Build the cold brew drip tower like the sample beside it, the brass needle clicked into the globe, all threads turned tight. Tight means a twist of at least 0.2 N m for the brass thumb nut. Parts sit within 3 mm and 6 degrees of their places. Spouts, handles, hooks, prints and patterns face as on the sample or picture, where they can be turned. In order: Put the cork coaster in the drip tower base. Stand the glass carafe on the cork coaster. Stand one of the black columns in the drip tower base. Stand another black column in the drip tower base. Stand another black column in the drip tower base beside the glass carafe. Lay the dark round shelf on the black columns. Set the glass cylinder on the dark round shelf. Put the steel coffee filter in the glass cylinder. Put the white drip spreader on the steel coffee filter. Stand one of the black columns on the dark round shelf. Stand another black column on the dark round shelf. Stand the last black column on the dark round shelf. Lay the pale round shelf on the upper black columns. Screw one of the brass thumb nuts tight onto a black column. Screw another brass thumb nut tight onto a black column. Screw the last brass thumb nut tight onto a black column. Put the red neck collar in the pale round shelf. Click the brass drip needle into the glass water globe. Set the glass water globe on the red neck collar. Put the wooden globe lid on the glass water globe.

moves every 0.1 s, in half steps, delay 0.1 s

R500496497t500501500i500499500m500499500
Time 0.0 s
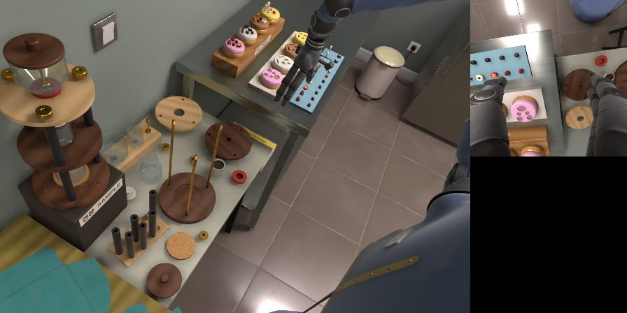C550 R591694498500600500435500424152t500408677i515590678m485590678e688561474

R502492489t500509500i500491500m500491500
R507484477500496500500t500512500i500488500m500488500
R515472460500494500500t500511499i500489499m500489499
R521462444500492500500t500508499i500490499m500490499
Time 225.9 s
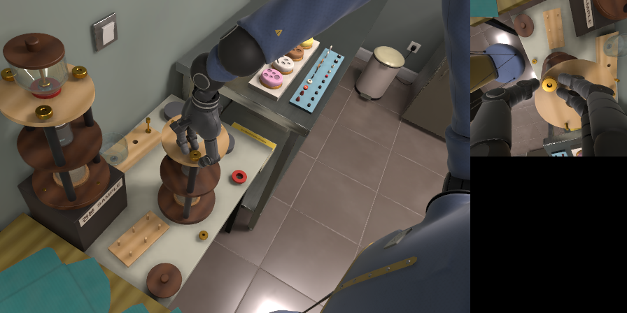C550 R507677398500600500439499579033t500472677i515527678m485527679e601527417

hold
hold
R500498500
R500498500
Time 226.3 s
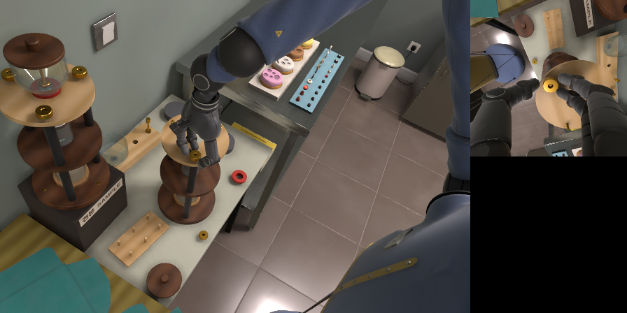C550 R507676397500600501439499579033t500472677i515527678m485527679e601527417

hold
hold
R501498499500502500500t500503500i500498500m500496500
R501498499500504500500t500505500i500495500m500494500
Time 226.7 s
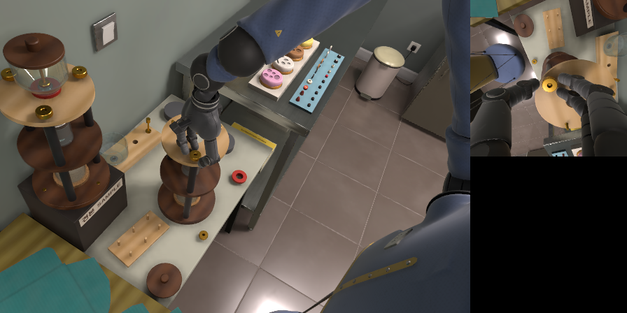C550 R507677398500600501439499579033t500472677i515527678m485527679e601527417

R501498499500504500500t500505500m500494500
R500498497500504500500t500505500i500495500m500494500
R500498497500504500500t500505500i500495500m500494500
R500498497500508500500t500500499i500495500m500494500
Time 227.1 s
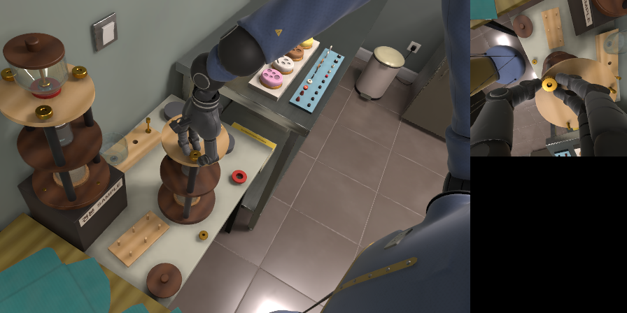C550 R507677398500600500442500581021t500477677i515522678m485520679e601527418

R500498497500526500500t500502499i500499500m500498499e497526543
R501498496500548500500t500505498i500498499m500498498e496538558
R500498497500572500500
R498498496500590500500t500504499m500498499
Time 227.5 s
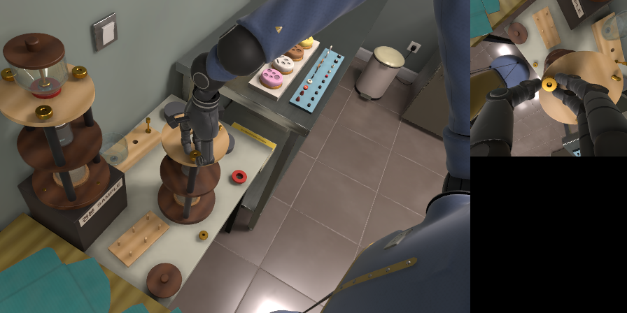C550 R507677398499600500474500597020t500477677i515520678m485518678e601532427

R498498493500598500500
R498498496500600500500e490528532
R497498497501598499500
R497498497501598499500
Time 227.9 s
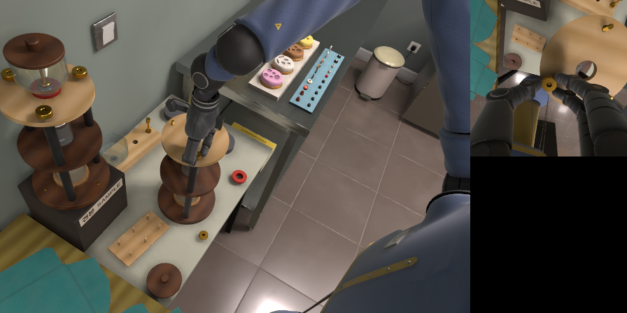C550 R507677398500600500548500588020t500477677i515521678m485518678e600538435

R497498497500598500500
R499498499500598500500e494530530
R499498499500598500500
R499498499500598500500e493528526
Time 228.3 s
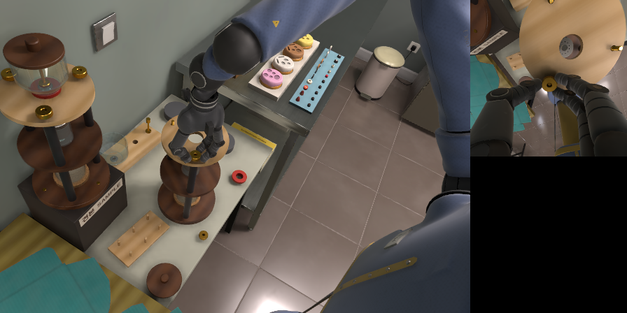C550 R506677398499600500595501531020t500477677i515521678m485518678e599545442

R500498500501600499500
R500498500501598499500
R500498500500596500500e494528524
R500498500500596500500
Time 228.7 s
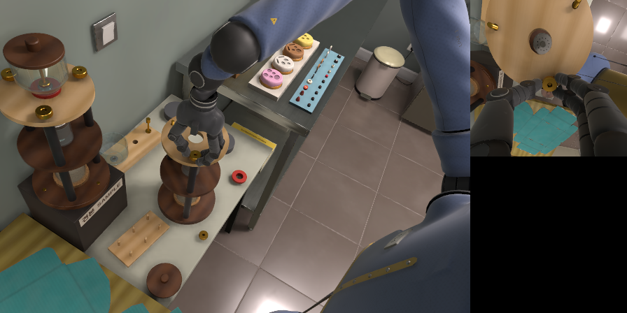C550 R506677398500600500594500465020t500477677i515521678m485518678e598549446

R501498499501594499500
R501500499501594499500e494528519
R501498499500592500500
R503498500500588500500e499510507
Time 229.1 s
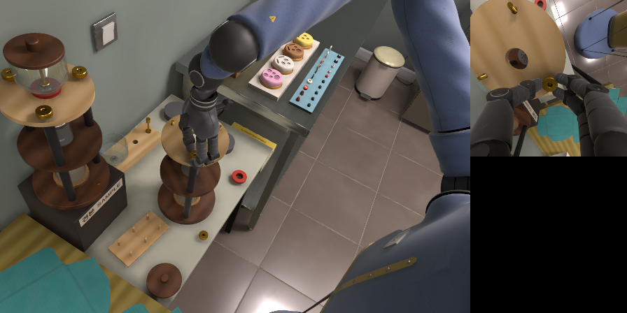C550 R506677398499600500539500408020t500478677i515521678m485519678e597557452

R501498499500586500500
R503498497501590499500e495516512
R503500497500592500500
R501498496500594500500
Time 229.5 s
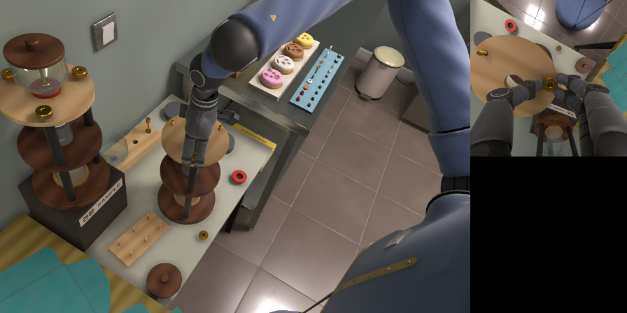C550 R507677399499600500471500404020t500478677i515521678m485519678e597559454

R503498497500594500500e494526516
R501498496500594500500
R501498496500594500500e494524513
R501500496500594500500
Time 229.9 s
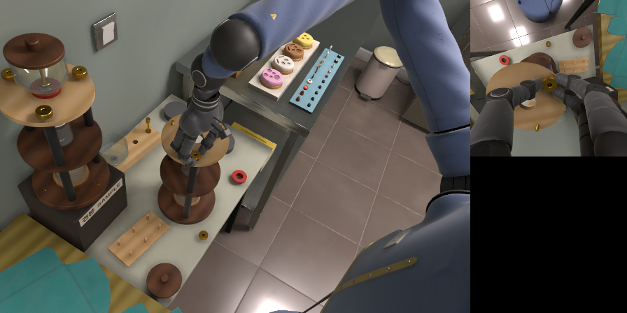C550 R507677399499600500419499441020t500478677i515521678m485519678e596563457

R501498496500594500500e494524513
R501498496499594499500
R501498496500590500500e495518509
R501500496500576500500e501488493
